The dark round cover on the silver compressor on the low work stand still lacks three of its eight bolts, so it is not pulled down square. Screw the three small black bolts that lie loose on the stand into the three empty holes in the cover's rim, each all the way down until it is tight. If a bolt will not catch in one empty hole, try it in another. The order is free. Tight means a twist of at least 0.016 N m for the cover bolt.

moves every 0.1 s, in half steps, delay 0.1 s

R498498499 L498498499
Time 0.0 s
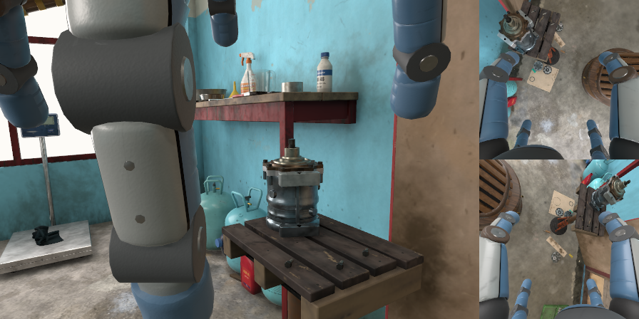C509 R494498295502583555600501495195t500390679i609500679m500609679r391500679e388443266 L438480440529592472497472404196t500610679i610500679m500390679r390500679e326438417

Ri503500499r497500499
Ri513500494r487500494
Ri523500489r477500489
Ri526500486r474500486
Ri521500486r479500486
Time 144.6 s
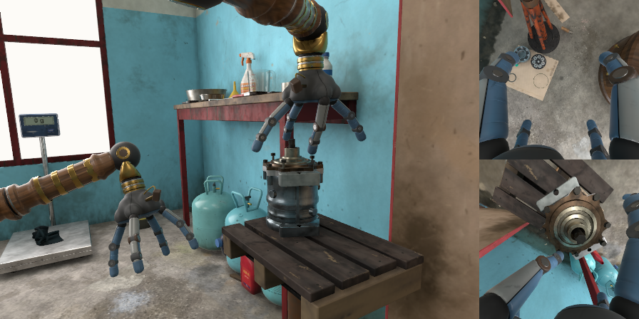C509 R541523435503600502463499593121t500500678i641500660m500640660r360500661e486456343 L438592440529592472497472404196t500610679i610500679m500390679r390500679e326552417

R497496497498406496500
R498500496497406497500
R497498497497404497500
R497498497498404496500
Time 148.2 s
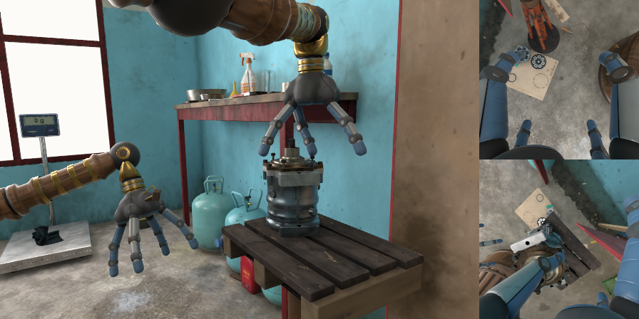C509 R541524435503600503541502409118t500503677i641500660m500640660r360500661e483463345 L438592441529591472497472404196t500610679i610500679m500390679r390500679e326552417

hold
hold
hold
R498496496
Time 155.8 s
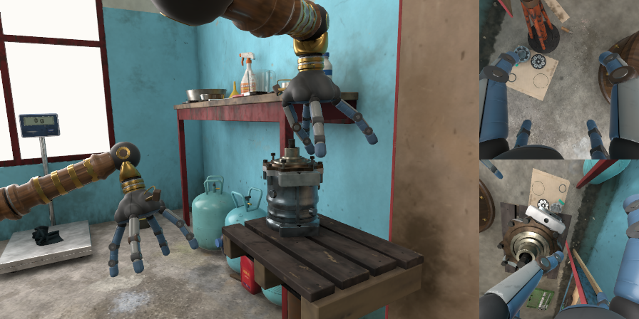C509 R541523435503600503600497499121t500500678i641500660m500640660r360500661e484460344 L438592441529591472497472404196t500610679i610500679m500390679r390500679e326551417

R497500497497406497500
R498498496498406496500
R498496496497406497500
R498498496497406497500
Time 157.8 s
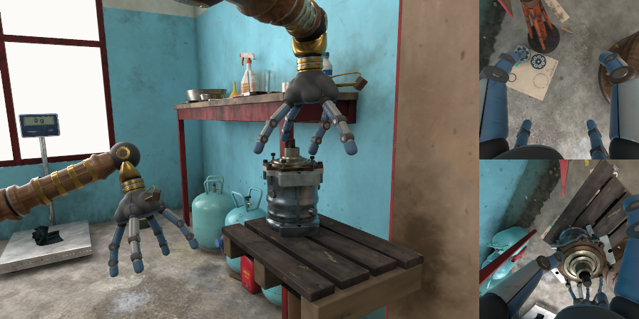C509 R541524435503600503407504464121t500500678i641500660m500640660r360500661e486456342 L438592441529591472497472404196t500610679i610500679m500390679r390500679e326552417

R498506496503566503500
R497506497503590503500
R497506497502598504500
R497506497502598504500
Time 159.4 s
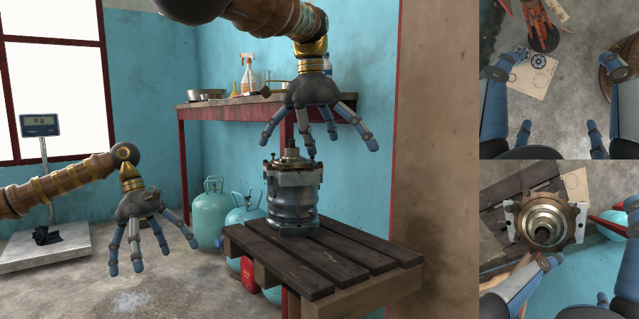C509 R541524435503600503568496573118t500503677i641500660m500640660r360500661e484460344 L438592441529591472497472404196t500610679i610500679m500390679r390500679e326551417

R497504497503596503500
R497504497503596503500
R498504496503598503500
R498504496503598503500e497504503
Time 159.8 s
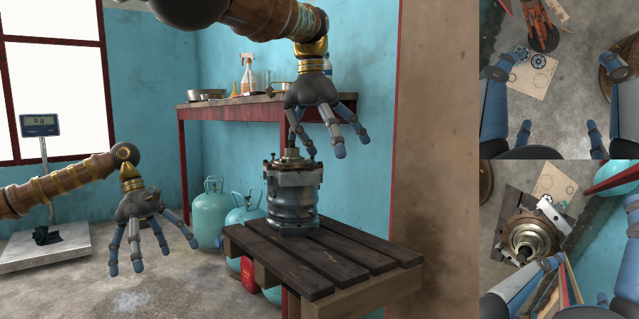C509 R541524435502600503600498508117t500503677i641500660m500640660r360500661e483462345 L438592441529591472497472404196t500610679i610500679m500390679r390500679e326551417

R498504496503598503500
R498504496505596504500
R498504496505596504500
R498504496503598503500
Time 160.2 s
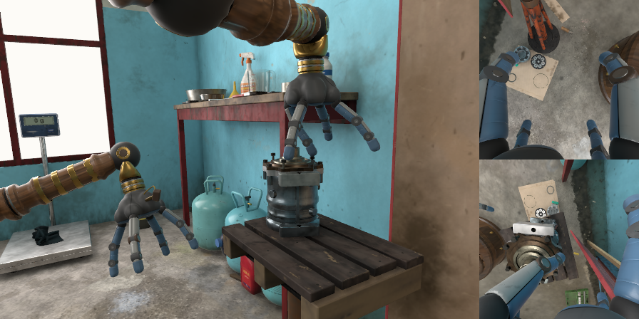C509 R541524435502600504580500440117t500504676i641500660m500640660r360500661e483463345 L438592441529591472497472404196t500610679i610500679m500390679r390500679e326552417

R497504497502598504500e492500506
R498504496502584504500
R500502494502548501500
hold
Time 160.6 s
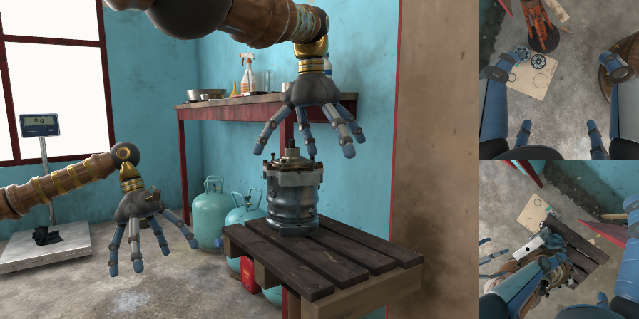C509 R541524435502600504527503404117t500504676i641500660m500640660r360500661e483464345 L438592441529591472497472404196t500610679i610500679m500390679r390500679e326551417

hold
R497496497500502500500
R497490497500494500500
R498490499498460499500
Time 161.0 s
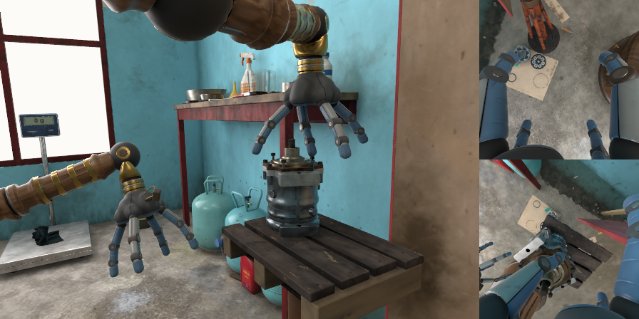C509 R541524435503600504525503403119t500501678i641500660m500640660r360500661e483465345 L438592441529591472497472404196t500610679i610500679m500390679r390500679e326551417

R500494497498424496500e503482503
R498496496498408496500
R500498494497404497500
R497498497498404499500
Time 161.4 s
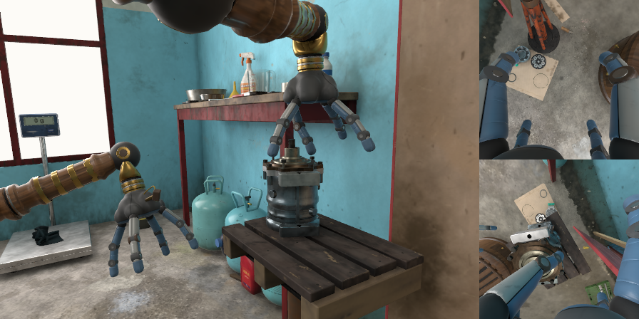C509 R541523435503600503573500432121t500500678i641500660m500640660r360500661e484463344 L438592441529591472497472404196t500610679i610500679m500390679r390500679e326551417

R498498499497406497500
R500498497497406497500
R497496497497404497500
R498498496498406496500e502490501
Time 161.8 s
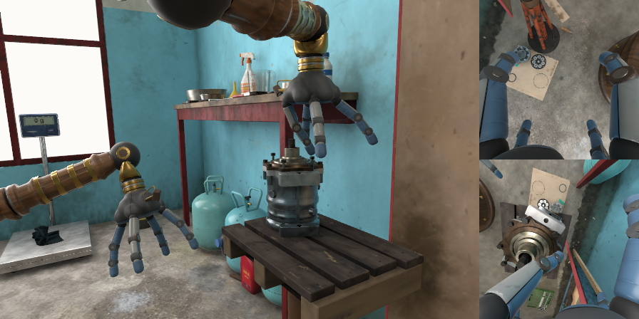C509 R541523435502600503600498499121t500500678i641500660m500640660r360500661e484461345 L438592441529591472497472404196t500610679i610500679m500390679r390500679e326551417

R498498496498406496500
R498498496497406497500
R498498496497406497500
R500498497497404497500
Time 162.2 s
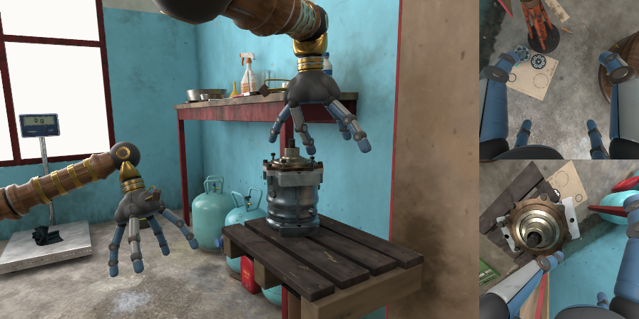C509 R541523435503600503575496566121t500500678i641500660m500640660r360500661e485460344 L438592441529591472497472404196t500610679i610500679m500390679r390500679e326551417

R500498497497404497500
R497498497497406497500e496486507
R497498497497406497500
R500496497498406496500
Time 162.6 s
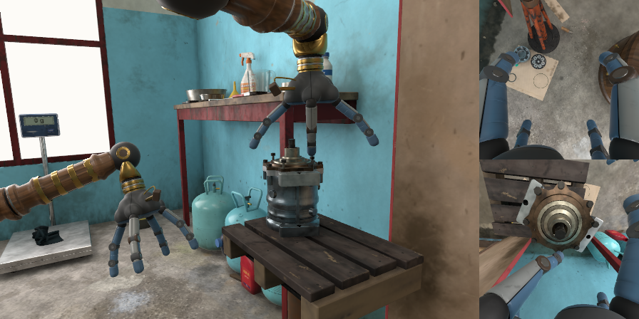C509 R541523435503600502511498599121t500500678i641500660m500640660r360500661e485459344 L438592441529591472497472404196t500610679i610500679m500390679r390500679e326552417

R498498496498406496500
R498498496497406497500
R498498496497406497500
R497498497497404497500e496490505
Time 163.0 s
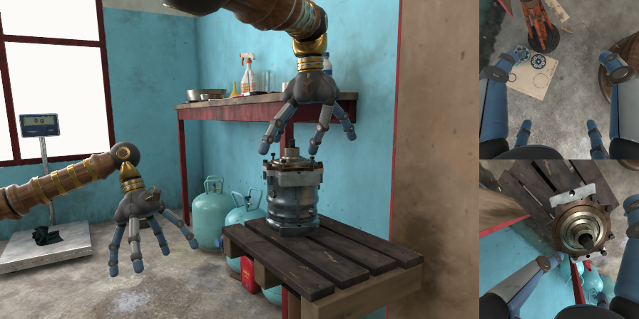C509 R541523435503600502450500587121t500500678i641500660m500640660r360500661e485458343 L438592441529591472497472404196t500610679i610500679m500390679r390500679e326552417

R498498496497404497500
R500496497498406496500
R500498497500406497500
R500498497498406499500
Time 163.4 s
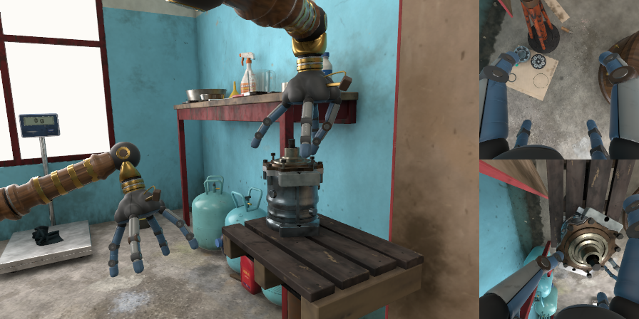C509 R541523435503600502405503530121t500500678i641500660m500640660r360500661e486457343 L438592441529591472497472404196t500610679i610500679m500390679r390500679e326551417

R498498499498406496500e499490507
R496502499498430496500
R498508496498470499500
R498510496502520501500
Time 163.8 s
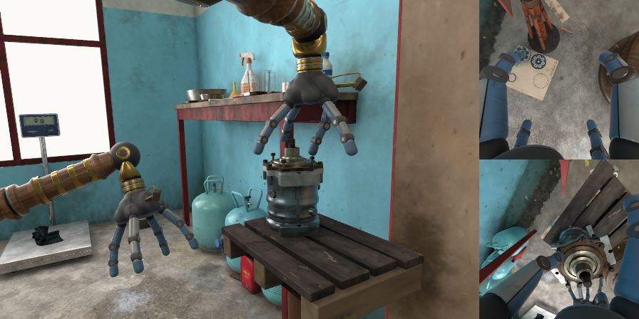C509 R541524435504600503407504464121t500500678i641500660m500640660r360500661e486456342 L438592441529591472497472404196t500610679i610500679m500390679r390500679e326552417

R498506496503566503500e496500505
R498506496503592503500
R498506496503598503500
R497506497503598505500
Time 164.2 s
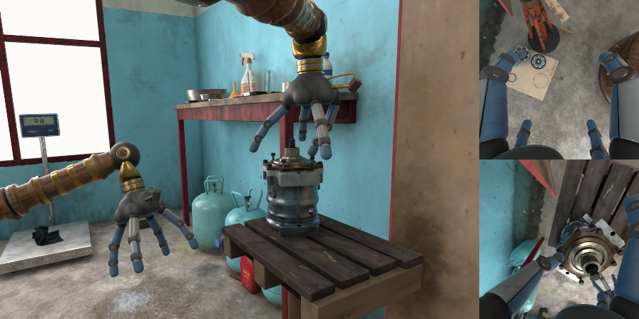C509 R541524435504600503401504513118t500502677i641500660m500640660r360500661e486456342 L438592441529591472497472404196t500610679i610500679m500390679r390500679e326551417

R497506497503598505500
R497506497502598504500
R498506496503596503500
R498504496503596503500e496502505
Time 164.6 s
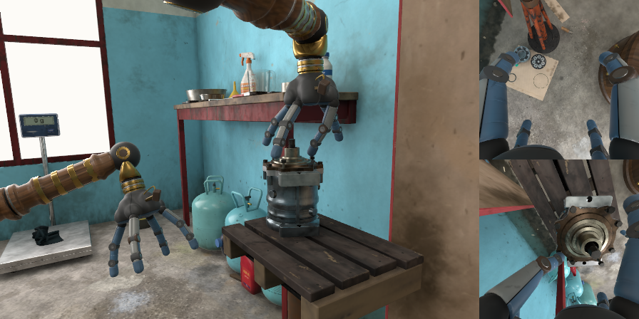C509 R541524435503600503435500576118t500502677i641500660m500640660r360500661e485457344 L438592441529591472497472404196t500610679i610500679m500390679r390500679e326551417

R498504496502598504500
R497504497502598504500
R497504497503598503500
R498504496503596503500
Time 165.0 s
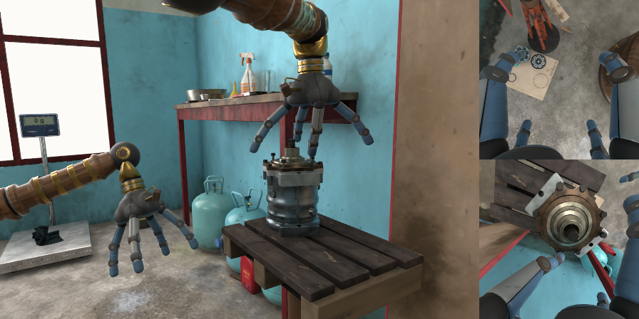C509 R541524435503600502502498600118t500503677i641500660m500640660r360500661e485457344 L438592441529591472497472404196t500610679i610500679m500390679r390500679e326552417

R498504496503596503500e495502503
R498504496503598503500
R498504496505598504500
R498504496503596505500
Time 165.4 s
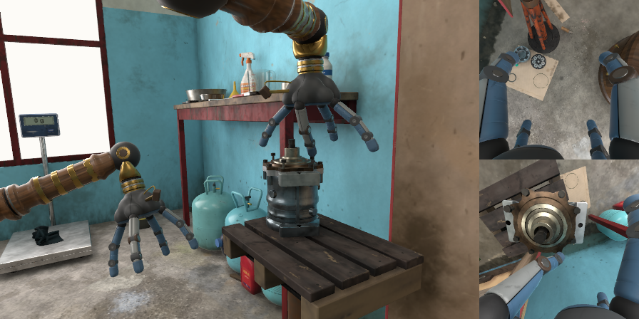C509 R541524435503600503569496573118t500502677i641500660m500640660r360500661e485458344 L438592441529591472497472404196t500610679i610500679m500390679r390500679e326552417

R498504496502596504500
R498504496503598503500
R498504496503598503500e497504500
R498504496503598503500
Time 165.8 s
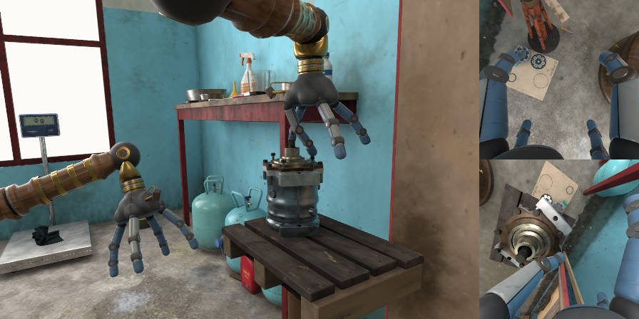C509 R541525435502600503600497508117t500503677i641500660m500640660r360500661e484460344 L438592441529591472497472404196t500610679i610500679m500390679r390500679e326552417

R498504496503598503500
R498504496505596504500
R497504495505596504500
R497504495502598504500e495500506
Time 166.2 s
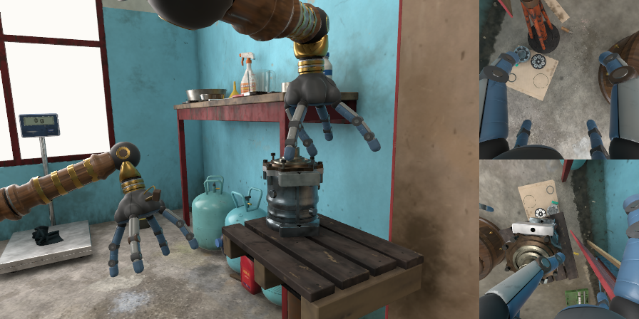C509 R541525435503600504580500439117t500503677i641500660m500640660r360500661e484462344 L438592441529591472497472404196t500610679i610500679m500390679r390500679e326552417

R497504497502598504500
R498504496503584503500
R498504496502548501500
hold
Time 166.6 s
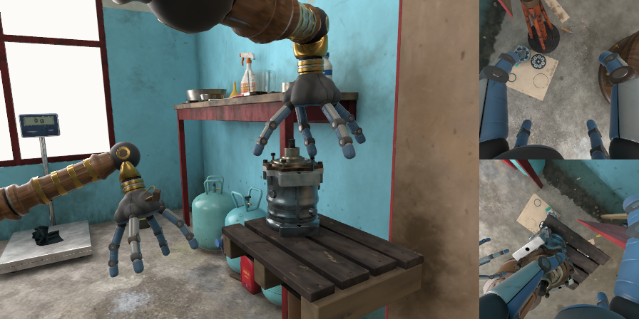C509 R541525435503600504531503405117t500504677i641500660m500640660r360500661e484463344 L438592441529591472497472404196t500610679i610500679m500390679r390500679e326552417

hold
R497496497
R497490497500494500500
R498490499500460497500e502486501
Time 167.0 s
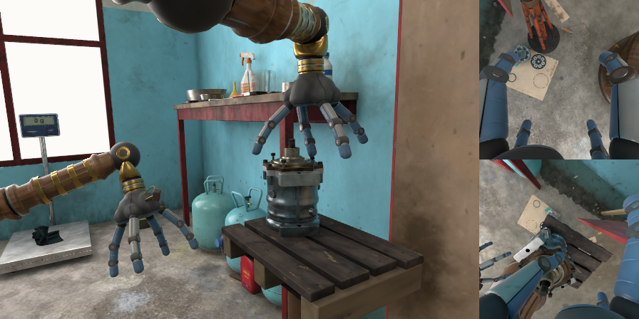C509 R541524435503600503525503403120t500501678i641500660m500640660r360500661e484463344 L438592441529591472497472404196t500610679i610500679m500390679r390500679e326552417

R500494497500424497500e502484504
R500496494497408497500
R498498496497406497500
R497498497497404497500
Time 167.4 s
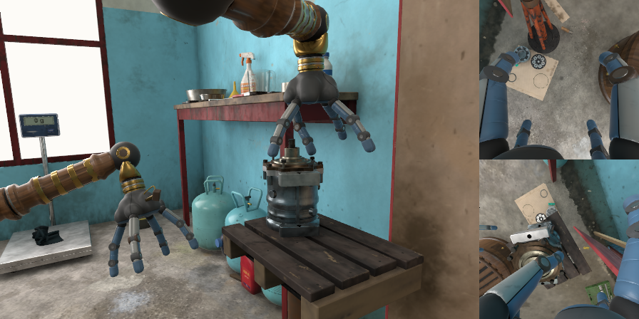C509 R541523435503600503567501426120t500500678i641500660m500640660r360500661e485460344 L438592441529591472497472404196t500610679i610500679m500390679r390500679e326551417

R498498496497404497500
R498498496497406497500e496486505
R498498496497406497500
R500496497500406497500
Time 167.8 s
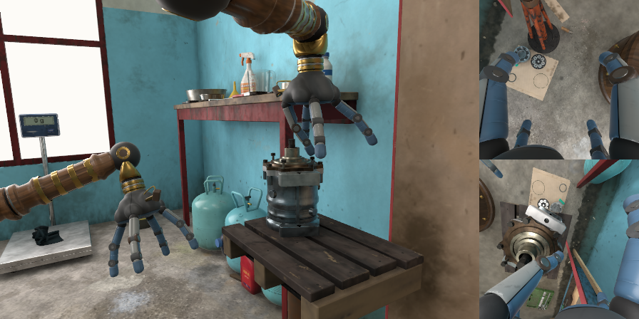C509 R541524435503600503600497499121t500500678i641500660m500640660r360500661e485459344 L438592441529591472497472404196t500610679i610500679m500390679r390500679e326552417

R498498499498406499500
R500500497497406497500
R497498497498404496500
R498498496498404496500e499492504
